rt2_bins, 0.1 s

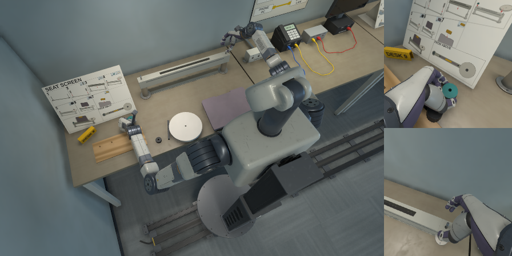R 785 -284 992, 0 44 -90, 100 -1 -1, 60, tips 15 9 125, 24 84 125, 7 84 125, -10 40 66, -22 39 59. L 629 434 795, 54 -39 -74, -59 -81 -1, 21, tips 16 -22 124, 14 -71 125, 6 -44 66, -10 -40 58, -21 -40 53. Base. Camera -175 379 1962, 45 -20 -87, -40 -92 1

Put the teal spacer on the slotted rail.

0 128 128 128 128 128 128 96 128 128 128 128 128 128 128 128 128 128 128 128 128 128 128 130 126 137 128 128 128 239 127 133 130 127 123 130 128 128 128 128 128 128 128 128 127 128 128 128
